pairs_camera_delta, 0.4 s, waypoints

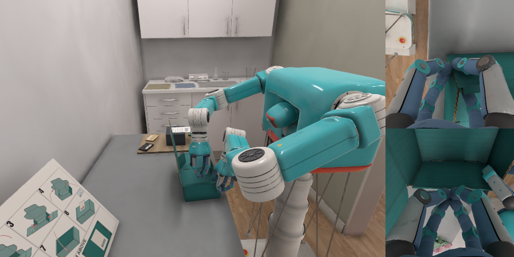R 29 171 773, 3 99 10, 81 3 -59, 2, tips 0 -8 123, 8 0 123, 0 7 123, -8 0 124. L 110 234 797, -18 94 30, -53 17 -83, 8, tips 0 14 120, 5 0 118, 0 -8 119, -13 0 120. Base. Camera 1374, -1 -92 -40

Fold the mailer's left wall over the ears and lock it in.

R: position x=-7 y=-45 z=+77 rotation rx=+8.8 ry=-11.0 rz=+5.8 grip=+44 thumb thumb_x=+0 thumb_y=-21 thumb_z=+0 index index_x=+21 index_y=+0 index_z=+0 middle middle_x=+0 middle_y=+23 middle_z=+0 ring ring_x=-22 ring_y=+0 ring_z=+0 | L: position x=-1 y=+1 z=+1 rotation rx=-0.1 ry=+0.0 rz=+0.0 grip=-7 thumb thumb_x=+1 thumb_y=-7 thumb_z=-3 index index_x=-4 index_y=+0 index_z=-2 middle middle_x=+0 middle_y=+6 middle_z=-3 ring ring_x=+6 ring_y=+3 ring_z=-3 | base forward=+0 left=+0 turn_left=+0.0
